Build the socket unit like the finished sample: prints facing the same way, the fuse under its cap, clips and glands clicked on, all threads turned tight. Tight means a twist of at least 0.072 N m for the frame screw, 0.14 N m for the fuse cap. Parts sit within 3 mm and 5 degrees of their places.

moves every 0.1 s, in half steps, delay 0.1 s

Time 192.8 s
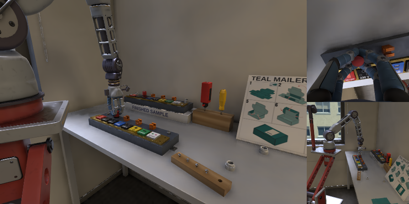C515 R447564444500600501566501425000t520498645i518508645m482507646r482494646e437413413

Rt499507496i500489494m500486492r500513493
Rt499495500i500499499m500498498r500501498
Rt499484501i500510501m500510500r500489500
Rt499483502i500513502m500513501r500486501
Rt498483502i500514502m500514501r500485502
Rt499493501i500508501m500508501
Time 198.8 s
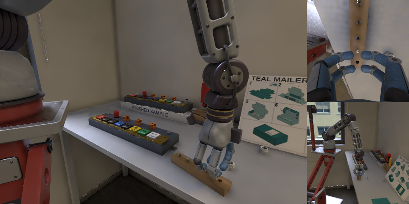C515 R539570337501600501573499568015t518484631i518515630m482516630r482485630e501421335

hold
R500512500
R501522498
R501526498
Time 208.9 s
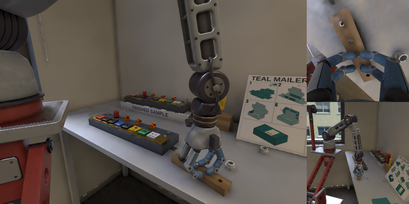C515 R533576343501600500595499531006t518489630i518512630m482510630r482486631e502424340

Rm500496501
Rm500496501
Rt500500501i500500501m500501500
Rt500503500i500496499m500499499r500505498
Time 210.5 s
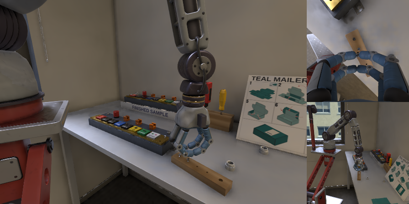C515 R522563354501600500595499531005t518489630i518510630m482505629r482490629e491410350

R429500578
R441510564
R457518546
R478522526
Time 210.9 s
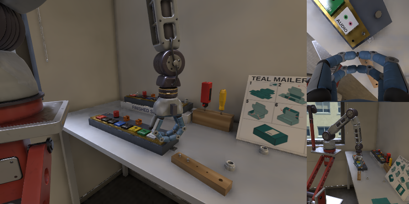C515 R508563369501600500595499531005t518489630i518510630m482505629r482490629e487409362

R491520511
R498512503
hold
hold
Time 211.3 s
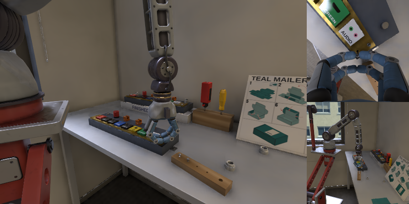C515 R506567372501600500595499531005t518489630i518510630m482505629r482490629e488412364

hold
hold
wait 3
R499502497
R499506497
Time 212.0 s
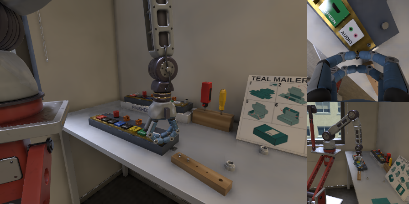C515 R506567371501600500595499531005t518489630i518510630m482505629r482490629e488412364

R500510500
R500510500
R500508500
R500506500
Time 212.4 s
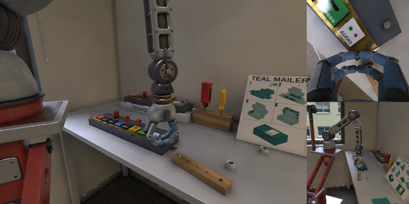C515 R506569371501600500595499531005t518489630i518510630m482505629r482490629e490413364

R502508501
R502508501
hold
R500500500
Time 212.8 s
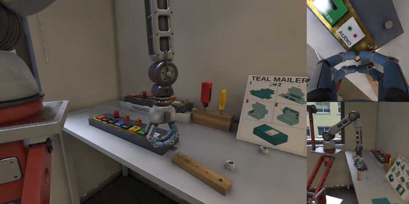C515 R506570371500600500595499531005t518489630i518510630m482505629r482490629e490415365

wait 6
Rt500502499i500497499
Rt500501500i500499500m500499500r500501500
Rt500499500i500501500m500501500r500499500
hold
Rt500498500i500501500m500502500r500498500
Ri500502500m500502500r500498500
Rt500496500i500504500m500503500r500497500
Rr500499500
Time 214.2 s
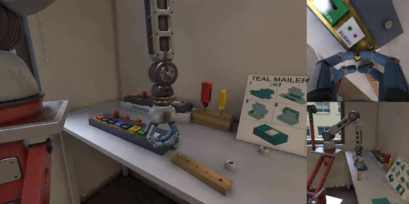C515 R506570371501600500595499531010t518487631i518513630m482507629r482488629e490415365

Rt500497500m500502500
Rt500499500i500501500
R500494500t500499500i500502500m500503500r500498500
R500484500m500506501
R506476494500496500500i500501500m500506501r500497501
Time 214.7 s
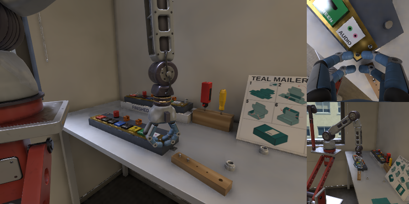C515 R506569371501600500595499531016t518484630i518516630m482510629r482487630e489413364

R515474484500488500500
R534478467500478500500
R556486448500464500500
R569494435500456500500
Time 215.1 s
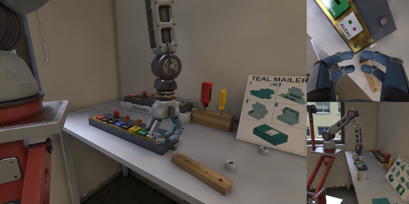C515 R512564366501600501591499542017t518484630i518517630m482515630r482484630e490410357

R571504432500452500500
R564514439500456500500
R549522451500466500500
R531524468498478499500
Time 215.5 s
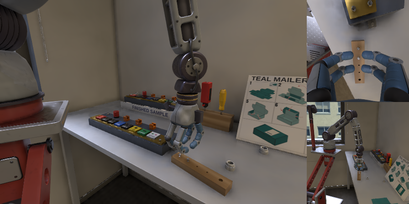C515 R526565353500600501572499569017t518484630i518517630m482515630r482484630e496415346

R516522487498488499500
R504518498
hold
hold
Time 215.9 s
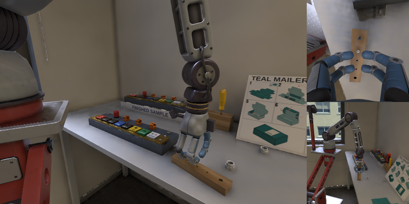C515 R529570350500600500567500574017t518484630i518517631m482515630r482484630e498418345

hold
hold
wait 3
R503510499
R503522499
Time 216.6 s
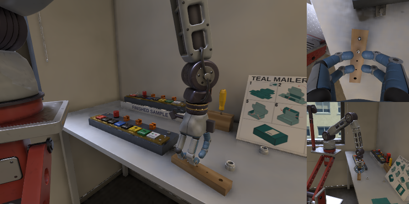C515 R529570350501600500567499574017t518484630i518517630m482515630r482484630e499419345

R502526501
R500524500
R500518500
R500512500t500503500i500498500m500499500r500501500
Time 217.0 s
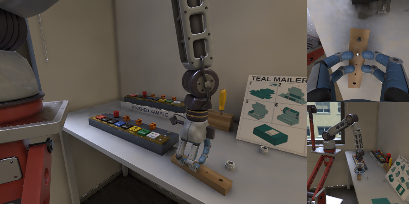C515 R529575350500600500567500574017t518484630i518516630m482515630r482484630e501423346

Rt500506500i500495500m500496500r500505500
Rm500496501r500504501
Rt500504501i500496501m500496501r500504501
Rt500503501i500496501m500496501r500504501
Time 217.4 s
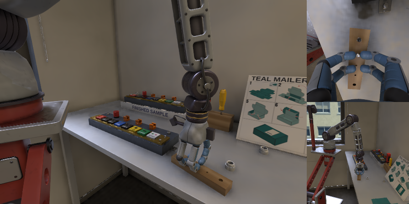C515 R530575350501600500567499574007t518489630i518512630m482511630r482488630e501423346

Rt500498500i500501500m500496500r500504500
Rt500497500i500501500m500495500r500505500
Rm500495500r500505500
Rt500500501i500499500m500500501r500500501
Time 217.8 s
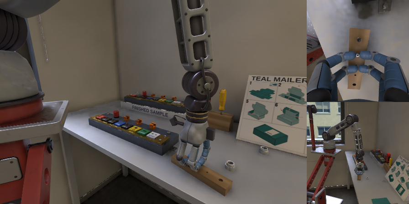C515 R530576350501600500567499574008t518488630i518512630m482507630r482493630e501423346

Rt500503499i500496498m500498498r500502498
Rt500504499m500497498r500503498
R500502500
R500496500i500497499
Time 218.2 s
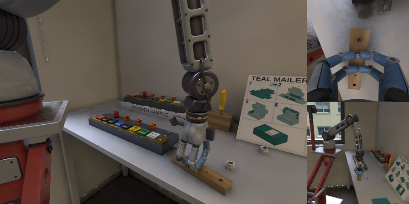C515 R530576350500600500567499574005t518490630i518511629m482506629r482494629e501423346

R500492500
R500486500i500496499
R498476503500496500500
R488466511500488500500
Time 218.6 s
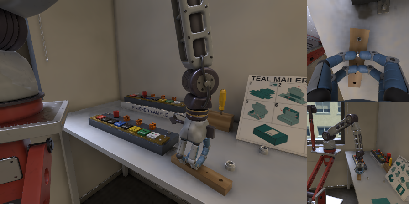C515 R529573350501600500566499575005t518490630i518511630m482506629r482493629e500420346

R467462531500476500500
R445464550500466500500
R428470570500454500500
R416474579500444500500
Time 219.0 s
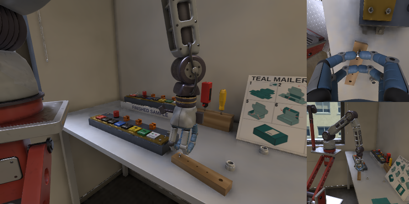C515 R519565360501600500546499589005t518490630i518511630m482506629r482493629e492412353

R410480585500440500500
R410484585502438501500
R412488586502436501500
R411490583500434500500
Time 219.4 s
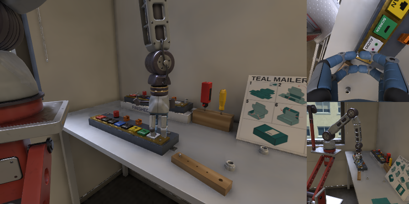C515 R499561378501600501501499600005t518490630i518511630m482506629r482493629e481407369

R412492586500432500500
R410494585500430500500
R410496585500430500500
R412494586499430502500
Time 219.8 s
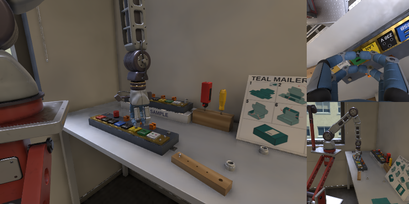C515 R480560396501600501452500588005t518490630i518511630m482506629r482493629e468405385

R412496586499430502500
R410498585502430501500
R410500585502430501500
R410502585502432501500
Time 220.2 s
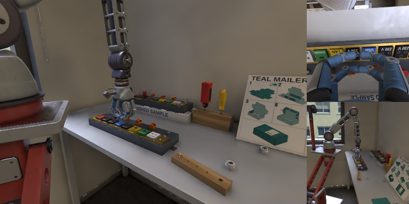C515 R460560414500600501414500551005t518490630i518511630m482506629r482493629e451404399

R411502587500434500500
R409504586500436500500
R410506585502436501500
R411508583502440501500
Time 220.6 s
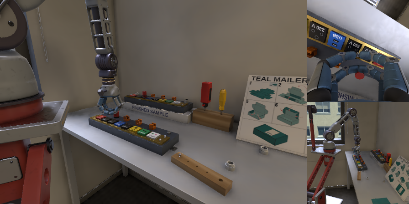C515 R441561433500600501400500505005t518490630i518511630m482506629r482493629e434407409

R415510581500444500500
R421512575500450500500
R436516561502462501500
R453518546502472501500
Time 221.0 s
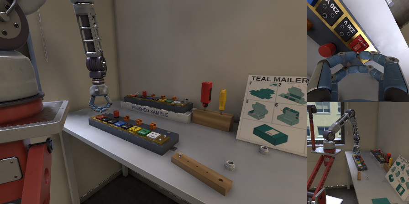C515 R424563448501600501405501469005t518490630i518511630m482506629r482493629e420412416

R473520526502482501500
R489518509
R498512503500498500500
hold
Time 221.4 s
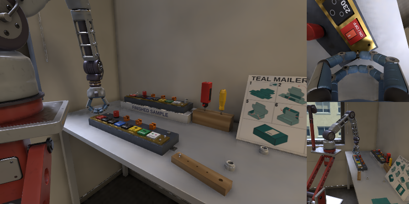C515 R420567452500600501408501461005t518490630i518511630m482506629r482493629e418416419

hold
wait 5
R499502497
R499506497
R500508500
